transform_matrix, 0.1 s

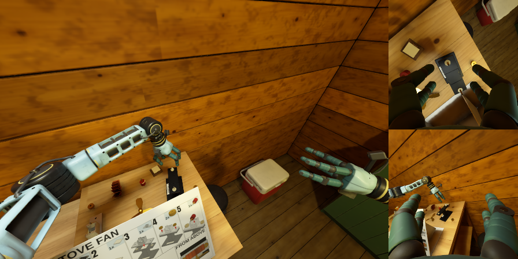R 438 -328 370, 60 80 -7, 73 -58 -37, 112, tips 19 -66 131, 19 66 131, -19 66 131, -19 -66 131. L 561 152 179, 8 -21 -97, -13 -97 20, 67, tips 19 41 131, 19 -42 131, -19 -42 131, -19 41 131. Base. Camera 139 5 713, 78 5 -62, 7 -100 0
right matrix: 0.335 0.730 0.596 0.438 -0.169 -0.575 0.800 -0.328 0.927 -0.368 -0.069 0.370; gripper: 0.112; thumb: 0.019 -0.066 0.131; index: 0.019 0.066 0.131; middle: -0.019 0.066 0.131; ring: -0.019 -0.066 0.131
left matrix: 0.989 -0.127 0.077 0.561 -0.108 -0.972 -0.210 0.152 0.102 0.199 -0.975 0.179; gripper: 0.067; thumb: 0.019 0.041 0.131; index: 0.019 -0.042 0.131; middle: -0.019 -0.042 0.131; ring: -0.019 0.041 0.131
base: 0.000 0.000 0.000

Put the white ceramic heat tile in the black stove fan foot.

right matrix: 0.334 0.730 0.596 0.438 -0.168 -0.576 0.800 -0.328 0.928 -0.367 -0.070 0.370
left matrix: 0.898 -0.405 0.173 0.594 -0.338 -0.886 -0.318 0.194 0.282 0.227 -0.932 0.163; thumb: 0.019 0.042 0.131; ring: -0.019 0.042 0.131
